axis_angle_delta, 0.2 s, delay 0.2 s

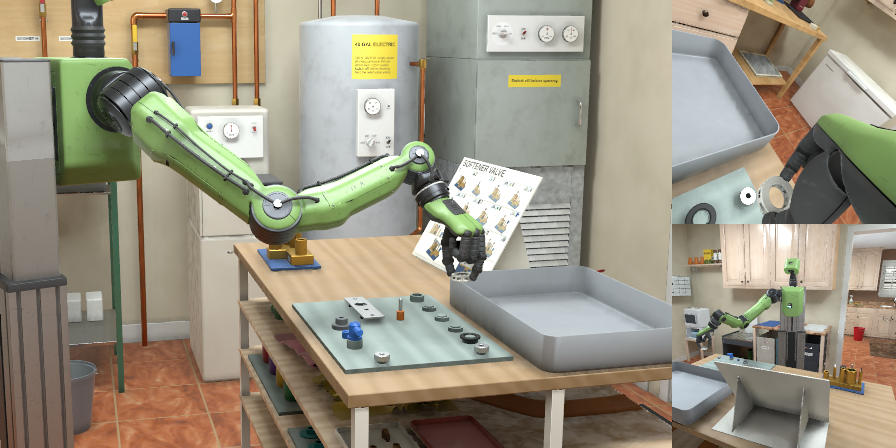R 546 -557 978, 0 -1 -100, 22 -98 1, 22, tips 15 20 124, 15 70 125, 6 44 67, -10 41 59. Base. Camera -652 -1911 1401, 55 82 -18, 83 -56 0

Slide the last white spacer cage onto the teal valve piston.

position: 0.9 0.2 2.1; rotation: 0.00 -0.01 1.00 1.8; gripper: 0.7; thumb: 0.0 0.6 -0.1; index: 0.1 -0.6 -0.1; middle: 0.0 0.0 0.0; ring: 0.0 0.0 0.0
base: 0.0 0.0 0.0
